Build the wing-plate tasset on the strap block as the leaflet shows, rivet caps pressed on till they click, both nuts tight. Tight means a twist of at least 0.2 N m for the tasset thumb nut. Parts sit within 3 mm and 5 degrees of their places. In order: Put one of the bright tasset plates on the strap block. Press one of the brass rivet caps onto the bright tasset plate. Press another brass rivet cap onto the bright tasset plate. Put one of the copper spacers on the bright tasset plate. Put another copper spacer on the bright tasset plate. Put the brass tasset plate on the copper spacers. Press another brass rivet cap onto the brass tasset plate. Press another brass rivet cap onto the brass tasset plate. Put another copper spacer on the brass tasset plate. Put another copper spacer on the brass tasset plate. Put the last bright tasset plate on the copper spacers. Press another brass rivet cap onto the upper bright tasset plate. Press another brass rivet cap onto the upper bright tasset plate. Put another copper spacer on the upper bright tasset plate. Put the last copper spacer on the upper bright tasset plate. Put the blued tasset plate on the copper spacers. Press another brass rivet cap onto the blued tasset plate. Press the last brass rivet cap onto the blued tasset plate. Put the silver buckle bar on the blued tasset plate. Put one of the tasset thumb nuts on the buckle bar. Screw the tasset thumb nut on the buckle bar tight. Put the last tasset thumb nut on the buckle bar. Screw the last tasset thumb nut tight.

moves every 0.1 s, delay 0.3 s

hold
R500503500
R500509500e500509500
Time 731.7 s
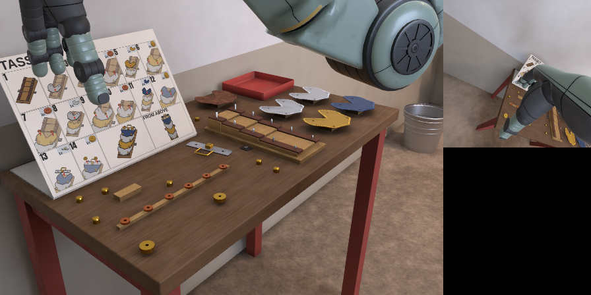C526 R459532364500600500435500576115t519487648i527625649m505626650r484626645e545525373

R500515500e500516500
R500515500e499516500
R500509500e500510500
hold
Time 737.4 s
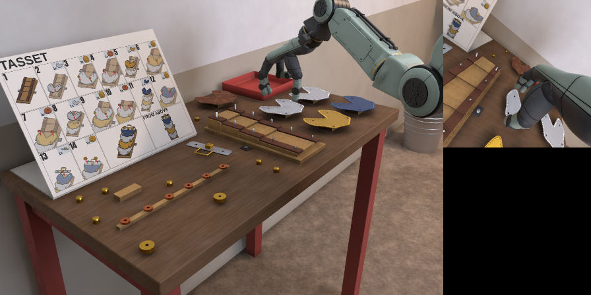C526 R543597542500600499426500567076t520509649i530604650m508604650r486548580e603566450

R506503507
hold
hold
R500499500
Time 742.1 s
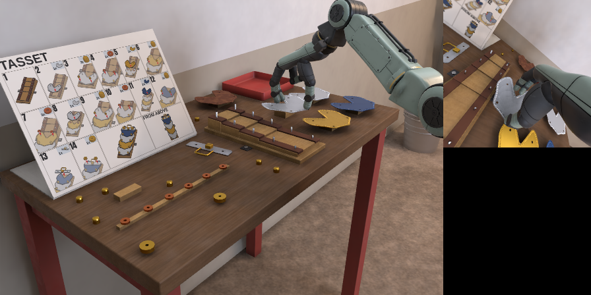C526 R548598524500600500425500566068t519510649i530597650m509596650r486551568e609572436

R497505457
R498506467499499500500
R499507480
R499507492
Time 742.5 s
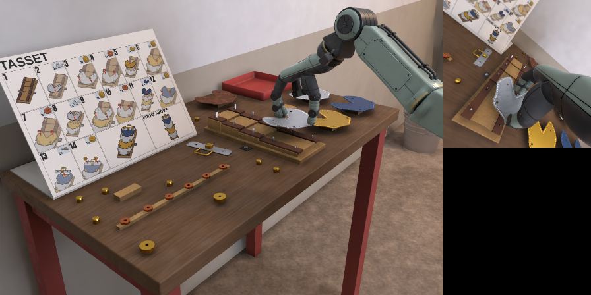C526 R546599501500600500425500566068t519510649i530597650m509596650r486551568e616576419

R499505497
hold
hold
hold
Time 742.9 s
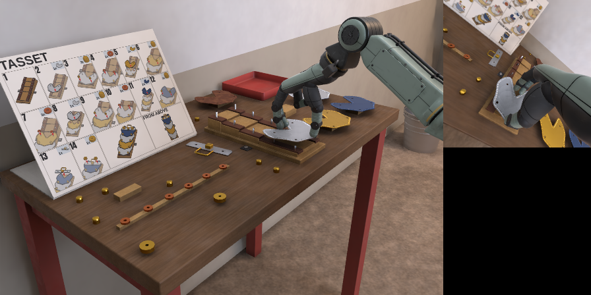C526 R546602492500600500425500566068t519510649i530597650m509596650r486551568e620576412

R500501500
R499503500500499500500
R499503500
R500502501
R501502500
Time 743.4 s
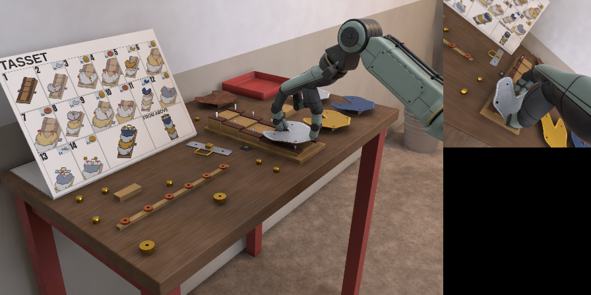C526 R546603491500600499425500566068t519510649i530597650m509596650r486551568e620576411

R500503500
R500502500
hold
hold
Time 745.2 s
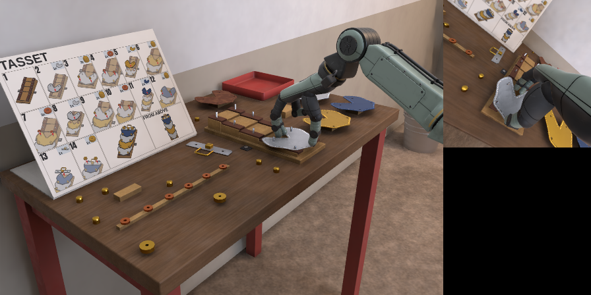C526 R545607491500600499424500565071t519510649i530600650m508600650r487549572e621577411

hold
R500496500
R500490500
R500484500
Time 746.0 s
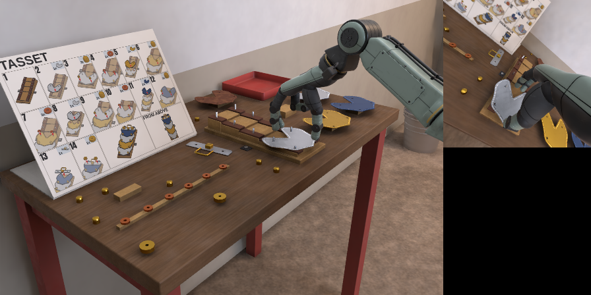C526 R545602491500600500424500565085t519504649i531608650m508608650r487548579e620576412

R500500500
hold
Ri500501500m500499500
Rt500496500i497505500m499486498
Rt500490500i493511500m498459478
Rt501486499i493515499m499452456
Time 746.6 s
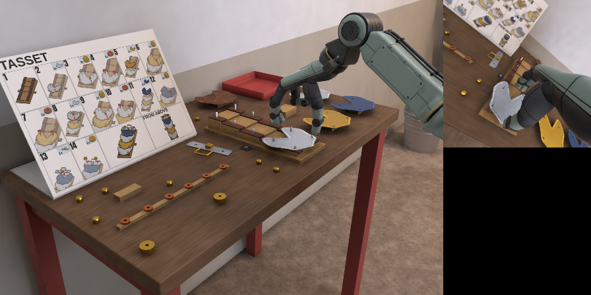C526 R545600491500600499424500565085t519504649i531608650m508608650r487548579e619576413

Rt501488499i493509499m501464451
Ri495505498m501486468
Rt500497499m501496487
Ri499502499m501499493
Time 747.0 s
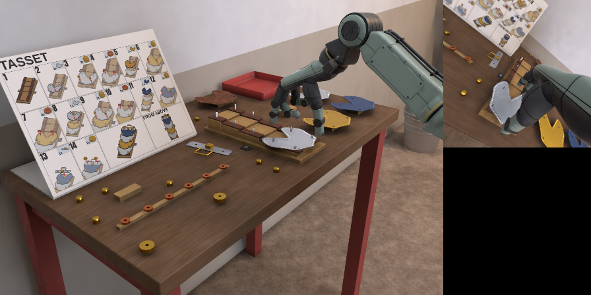C526 R545600491500600499424500565081t520492649i523622650m507560616r487548579e619576413

Rm500500495
hold
hold
R500499500t500506501i500499500
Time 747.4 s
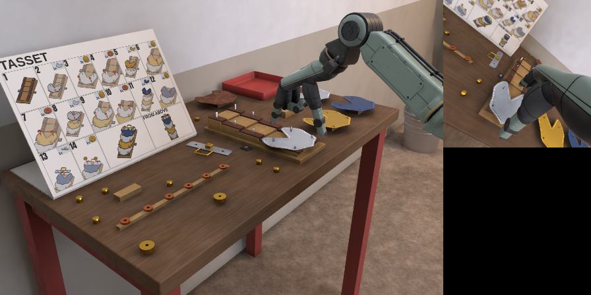C526 R545600491500600499424500565081t520487647i520621650m508552592r487548579e619576413

R500498500501499500500t500510501i500495500
R500497500t500512501i500493500
R500497499t500511500i500494499
R499496498500499500500t500510500
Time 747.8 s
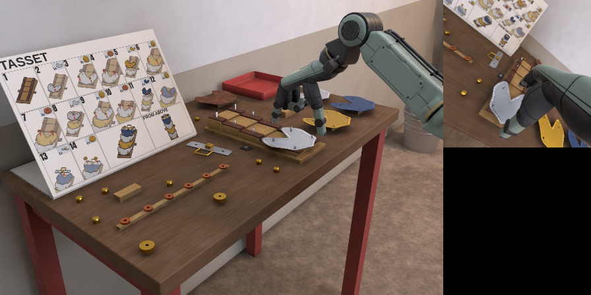C526 R545600491500600500424500565076t520491648i520618651m507553590r487548579e619576413

R498497497t500510500i500495499
R497499495500498500500t500509497i500493500
R496501492499497500500t500510490i499491495
R495502491499497500500t501511484i500490490
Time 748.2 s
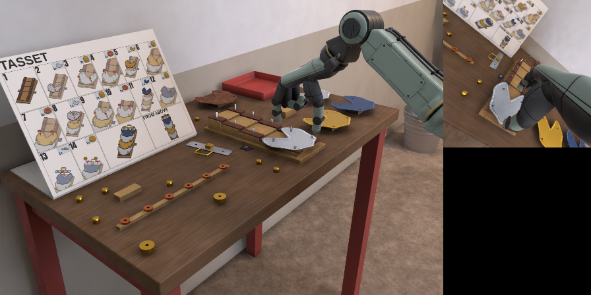C526 R545598491500600500423500564055t520506649i520608650m507553590r487548579e619576413

R494503491500497500500i501490485
R494504490500496500500t502506490i503491486
R494505489500496500500t501507495i502491491
R493506488500495500500t501508497i502491496
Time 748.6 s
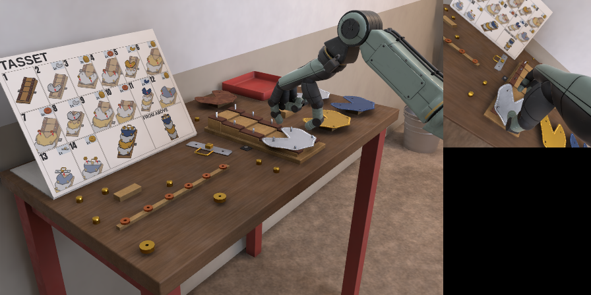C526 R543599487500600500420500561036t521519636i520596642m507553590r487548579e619576412

R493506488500495500500t500509499i501491499
R494506488500495500500
R493506488500495500500i500496500
R493506489500495501500t500500499i500498500
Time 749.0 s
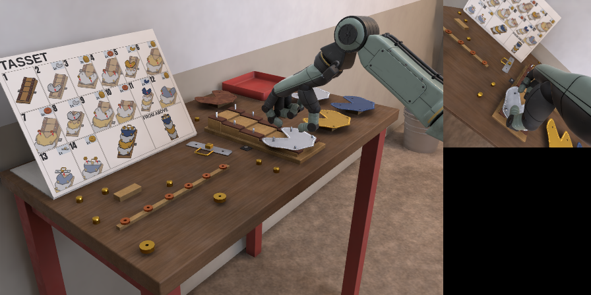C526 R540601482501600500416500554019t522529629i523582631m507553590r487548579e621577410

R494506489500495501500t500501500
R494506489499495500500
R494505490499496500500t500500499i500497499m500500499
R495505491500496500500t501500500i500499500m501500500
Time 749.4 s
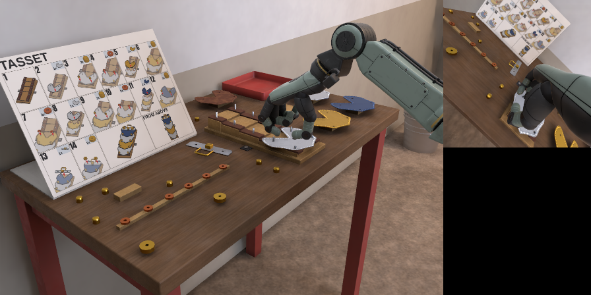C526 R537604477500600500412500548014t522533628i523579631m507552590r487548579e622577409

R495505491500496500500t500501500i500499500
R496504492500497500500i500501500m500500501
R496504493500498500500
R496504493500498500500
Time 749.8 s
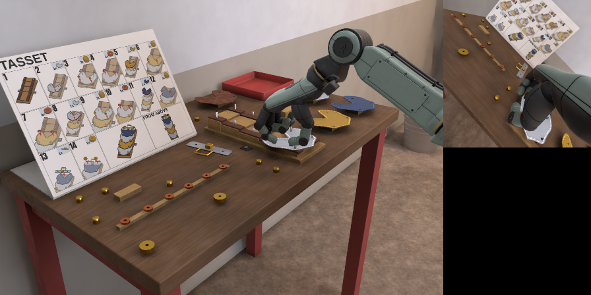C526 R535606473501600500409500542013t522533628i523577631m508552589r487548579e622577408

R496503494500497501500
R497502495
R498502495500499500500
R498502496500499500500
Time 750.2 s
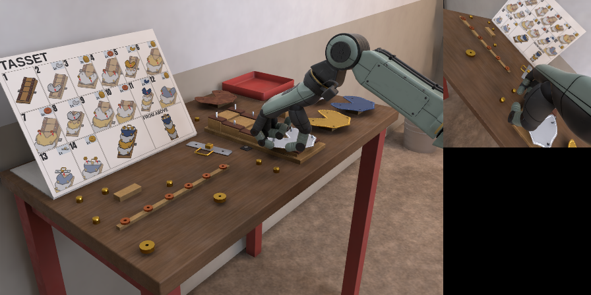C526 R533608470501600500408500539012t522534629i523578630m508552590r487548579e623577408

R498502497
R498502497500499500500
hold
R499501499
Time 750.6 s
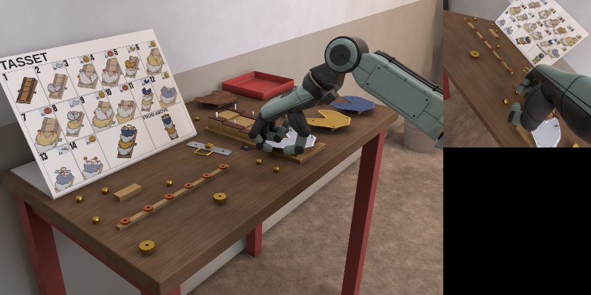C526 R532609468500600500407500537012t522534629i523578630m508552590r487548579e624577407

hold
R500500499
hold
hold
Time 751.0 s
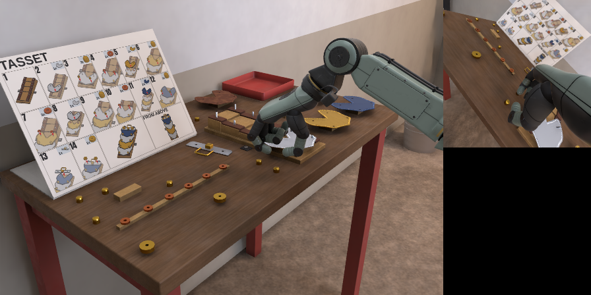C526 R531609467500600500407500536012t522534629i523578630m508552590r487548579e624577407

hold
R499505498
R498511496499499500500
R499516496
R500518497500500500500t500501500i500498500
R500515498t500505500i500495500
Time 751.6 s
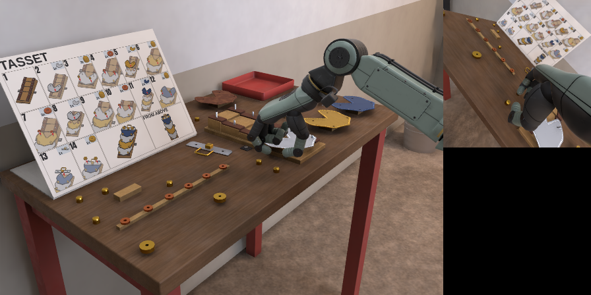C526 R531610467500600500407500536012t522534629i523578630m508552590r487548579e624577407

R500509500
R500504500i501495500
Ri501495500
Rt500501500i501495500
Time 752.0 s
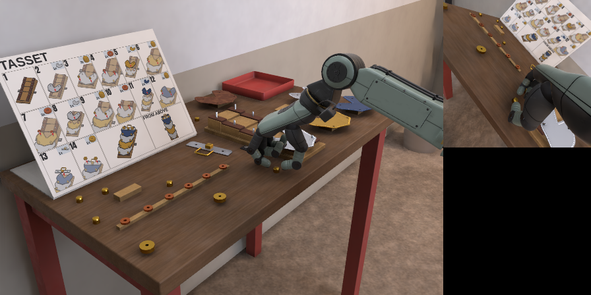C526 R531618465500600500407501536008t522537629i524575631m508552590r487548579e626576406

Rt500501500i500495500
Rt500503500i500495500
Rt500500499i500499500
Rt501504498i501497498m500500498r500500499
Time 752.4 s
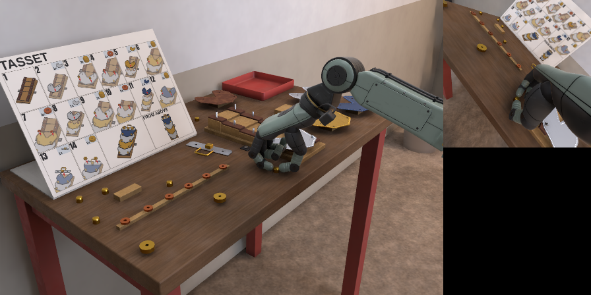C526 R531618465500600500407500536002t522540629i525569631m508552590r487548579e626576405

Rt501508496i501493495m500499496r500500496
Rt501510495i502490494
Rm500500496r500500496
R500499500t501511495i502489494m500500496r500500497
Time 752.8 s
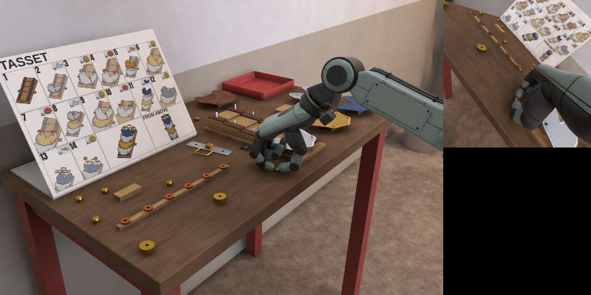C526 R531618465500600500407500536000t522541628i525568631m508552589r487548579e626576405

R500494500m500500496r500500497
R501487501m500500496r500501497
R504477506500502500500m500500496r500501497
R509471512500503500500
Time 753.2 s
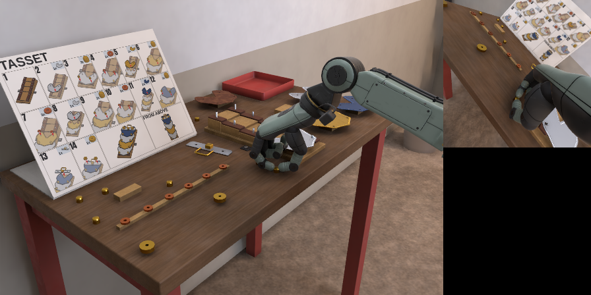C526 R531618465500600500407500536000t522541628i525568630m508552584r487548574e626576405

R518476522500504500500m500500497r500501497
R526486531500505499500
R530494536500506499500m500501498r500501498
R530499537500506500500
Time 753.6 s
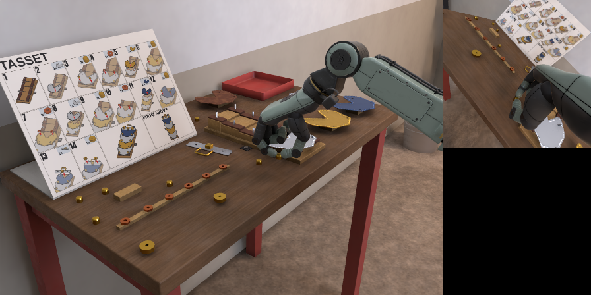C526 R533609468500600500408500538000t522541628i525567631m508552579r487549571e624577406

R529501536500506500500m500502499r500502499
R527502533500505499500
R523503528500504499500
R518504522501503499500
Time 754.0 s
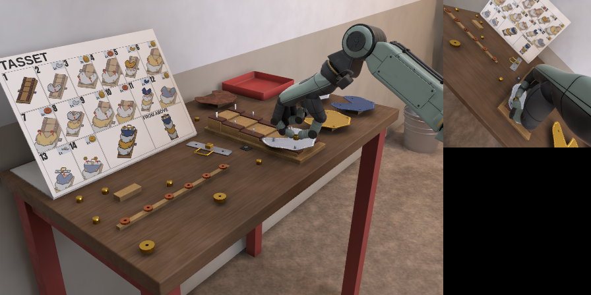C526 R545605483499600500411499546000t522541628i525567631m508553577r486550568e623577408

R511506512
R504506504
R501504501
hold
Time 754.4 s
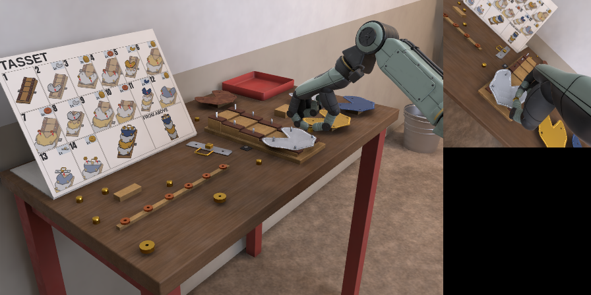C526 R555606495500600500414500551001t522541628i525567631m508554576r486552567e621576411

hold
hold
R499502500
R499504500
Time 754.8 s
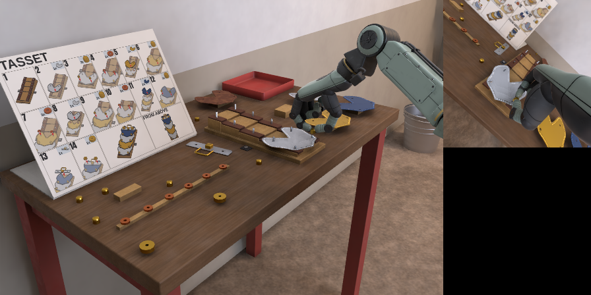C526 R557608496500600500414500551001t522541628i525567631m508554576r486552567e621577411

R500504500
R500503500
R500503500
R500503500
R500502500
